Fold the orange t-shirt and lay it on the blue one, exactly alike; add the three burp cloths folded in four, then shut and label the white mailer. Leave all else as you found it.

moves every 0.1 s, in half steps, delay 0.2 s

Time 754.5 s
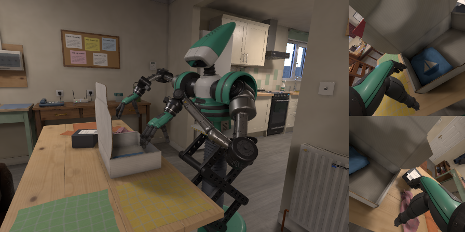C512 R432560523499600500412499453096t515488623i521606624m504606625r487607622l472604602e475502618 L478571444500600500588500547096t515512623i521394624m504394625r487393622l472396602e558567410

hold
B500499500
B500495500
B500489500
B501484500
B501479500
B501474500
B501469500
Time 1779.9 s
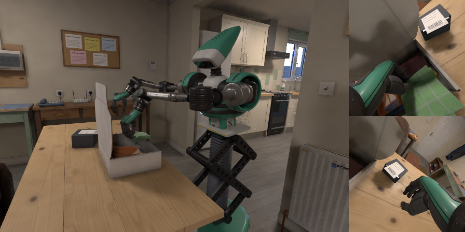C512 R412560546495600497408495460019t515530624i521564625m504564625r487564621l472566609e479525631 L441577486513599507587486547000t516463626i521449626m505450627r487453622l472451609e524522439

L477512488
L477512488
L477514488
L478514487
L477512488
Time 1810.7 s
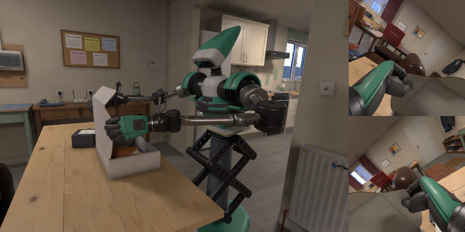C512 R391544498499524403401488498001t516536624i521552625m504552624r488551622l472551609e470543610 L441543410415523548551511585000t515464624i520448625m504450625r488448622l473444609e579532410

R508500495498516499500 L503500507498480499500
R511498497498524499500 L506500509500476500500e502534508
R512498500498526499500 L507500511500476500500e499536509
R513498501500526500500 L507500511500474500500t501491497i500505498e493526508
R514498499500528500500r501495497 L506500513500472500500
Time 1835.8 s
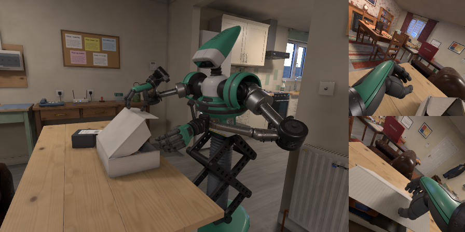C512 R450540482479597488416476451054t515512624i521581625m504581625r488582621l473583609e461537573 L484559419408538492498516599010t515468624i521444626m504442626r487441622l472440609e607550420

L483492474492516479500t500495500m500505499r500505500l500504500
L481492474492516479500t500495500
L478492478492516479500t500495500m500501500
L476492481492516479500t500498499i500501500
L474492484493518477500t501494498i499504499m500502500
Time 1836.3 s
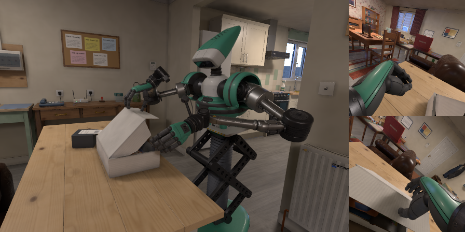C512 R450540482479597488416476451054t515512624i521581625m504581625r488582621l473583609e461537573 L479558412416555501516522596000t515462625i521449625m504449625r487449622l472446609e606540416

L472492485491518476500t501490496i499507497m500503498
L471494487491518476500t501488496i499507497
L471494487491518476500t501497499i500503499m500500499
L470492489491520476500
L468492490491520476500
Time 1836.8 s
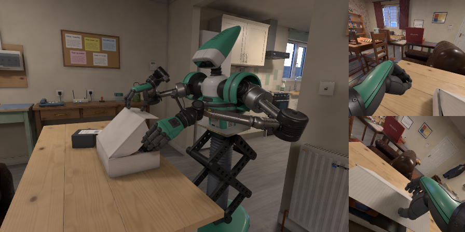C512 R450540482479597488416476451054t515512624i521581625m504581625r488582621l473583609e461537573 L472557408431572509537524590000t515458624i521449625m504451624r487449622l472447609e599540414

L468492490488518477500
L468492490488518477500
L467492492491520476500
Rt499499500 L467494492491520476500
L466496494491518476500t500497499i500502499
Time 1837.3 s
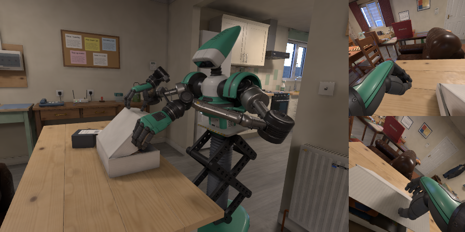C512 R450540482479597488416476451054t515512624i521581625m504581625r488582621l473583609e461537573 L464556405451586512557521579000t515459624i521449626m504450624r487449622l472447609e585542412

L465496495491518476500
L465494495488518477500
L465496495488518477500t501497499i499503499
Rt500499500 L462498498492516479500
L458500503493514481500
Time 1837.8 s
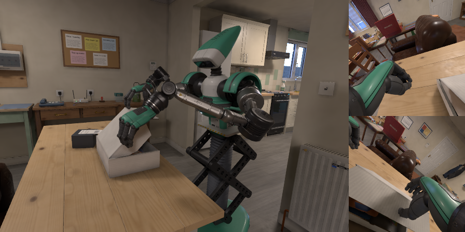C512 R450540481479597488416476451054t515512624i521581625m504581625r488582621l473583609e461537573 L456555403475596511574512566000t515459624i522449626m504450624r487449622l472447609e567540414

L452504513493514484500
L444508522494512487500
L439512531494510487500e432478531
L438516540494508487500
L442518542495508490500
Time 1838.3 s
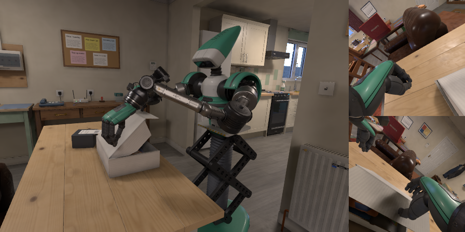C512 R450540482479597488416476451054t515512624i521581625m504581625r488582621l473583609e461537573 L444556405493600507584502554000t515459624i521449626m504450624r487449622l472447609e549535419

L449520542495508490500
L457520537495506492500
L463520534
L467522531
L470524531
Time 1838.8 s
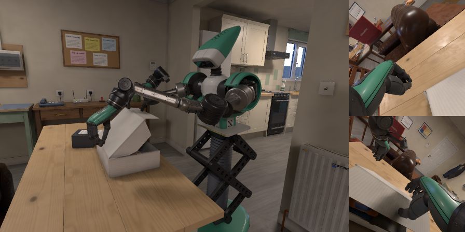C512 R450540482479597488416476451054t515512624i521581625m504581625r488582621l473583609e461537573 L430561416505600503588494548000t515459624i521449626m504450624r487449622l472447609e532531431

L474524531
L475524529
L478526529
L481526528
L487518522
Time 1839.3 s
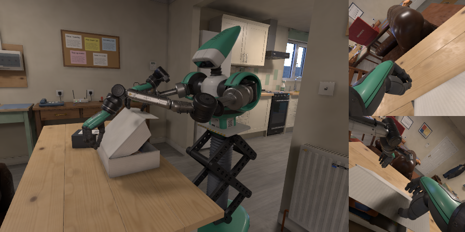C512 R450540482479597488416476451054t515512624i521581625m504581625r488582621l473583609e461537573 L423567424505600503588495548000t515459624i521449626m504450624r487449622l472447609e525531439

L494508510
hold
hold
L500498500
L500500500
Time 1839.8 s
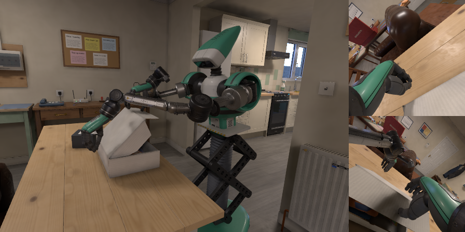C512 R450540482479597488416476451054t515512624i521581625m504581625r488582621l473583609e461537573 L419572429505600502588495548000t515459624i521449626m504450624r487449622l472447609e523532443

L500504500500502500500
L500510500
L502512501
L502512501
L502510501
Rt500500499 L502510501
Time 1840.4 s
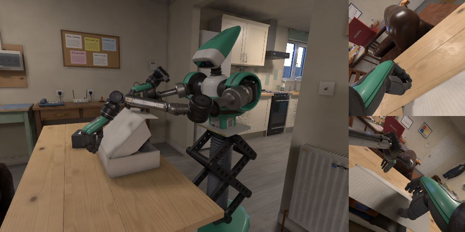C512 R450540482479597488416476451054t515512624i521581625m504581625r488582621l473583609e461537573 L419574429505600502588495547000t515459624i521449626m504450624r487449622l472447609e523533443

L502510501
L502510501
L502510501
Rt500500501 L502510501
L502510501
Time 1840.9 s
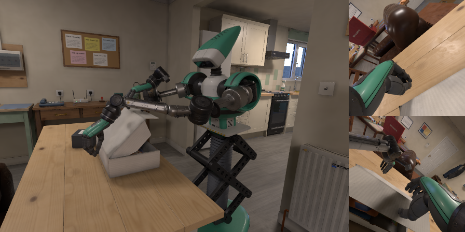C512 R450540482479597488416476451054t515512624i521581625m504581625r488582621l473583609e461537573 L419577430505600502588495547000t515459624i521449626m504450624r487449622l472447609e524534442

L503512502
L504512500i500502499
L504510500
L503508502
L503510502i500503499
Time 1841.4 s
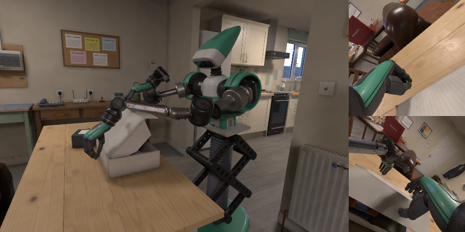C512 R450540482479597488416476451054t515512624i521581625m504581625r488582621l473583609e461537573 L420580430505600502588495547000t515459624i521449626m504450624r487449622l472447609e525536442

L505510503
L507508504
L507508504
L507508504
L507508504e509502489
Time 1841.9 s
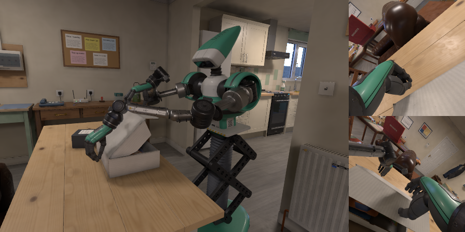C512 R450540482479597488416476451054t515512624i521581625m504581625r488582621l473583609e461537573 L421583430505600502588495547000t515459624i522449626m504450624r487449622l472447609e526538441

L505504503e508500491
Li499503499e505500496
L502500501
hold
hold
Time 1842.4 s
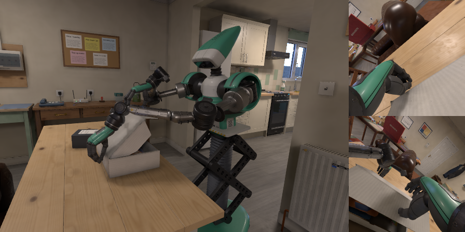C512 R450540482479597488416476451054t515512624i521581625m504581625r488582621l473583609e461538573 L423585431505600502588495547000t515459624i522449626m504450624r487449622l472447609e527539439

R500502500 L500498500
R500508500497500501500
R500512500
R500512500
R498512499
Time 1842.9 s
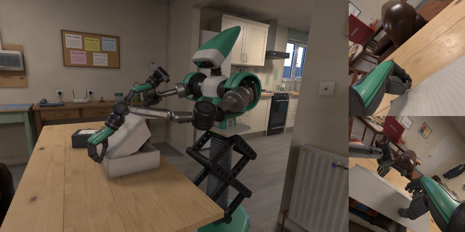C512 R450541482479597488416476451054t515512624i521581625m504581625r488582621l473583609e461538574 L423585431505600502588495547000t515459624i521449626m504450624r487449622l472447609e528539439

R498514499
R500514500499500502500
R501512498
R501512498500500504500
R498514499t501501500
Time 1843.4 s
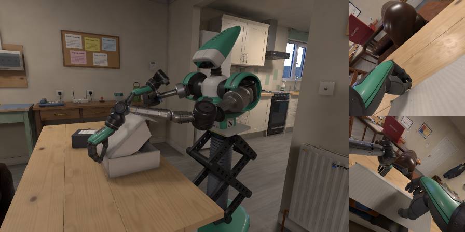C512 R450544481479597487416475452055t515512624i521581625m504581625r488582621l473583609e461540575 L423585431505600502588495547000t515459624i521449626m504450624r487449622l472447609e528539439

R498514499498500503500
R498514499
R498514499498500503500t501502500
R497514498498500503500t501503500
R497514498498500503500
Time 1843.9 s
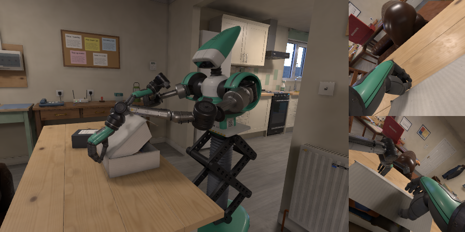C512 R450547481476596486417473452056t514510624i521581625m504581625r488582621l473583609e462541576 L423585431505600502588495547000t515459624i521449626m504450624r487449622l472447609e528539439

R497514498498500503500e501500510
R498514499498500503500t502504500
R498512499498500503500t502505500 Lm500501500
R498512499
Rt502505500 Li500503499
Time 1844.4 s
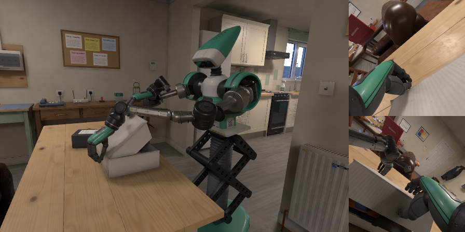C512 R450549481474595485418470452056t515510624i521581625m504581625r488582621l473583609e462542578 L423584431505600502588495547000t515458624i521449626m504450624r487449622l472447609e527539439

Rt502505500
hold
Rt502506500
R497506498499500502500
R497510498498500503500
R495512497498500503500t502506500
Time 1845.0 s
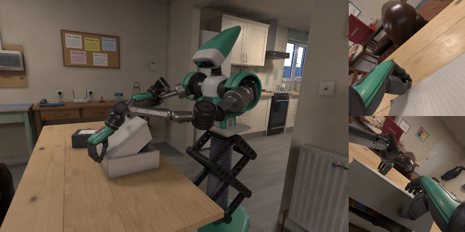C512 R450551481474595484418469452055t515511624i521581625m504581625r488582621l473583609e462543578 L423584431505600502588495547000t515458624i521449626m504450625r487449622l472447609e527539439

R495514497498500503500
R495514497497500505500
R495516497497500505500
R495516497497500505500
R497516498497500505500 Lt501499499
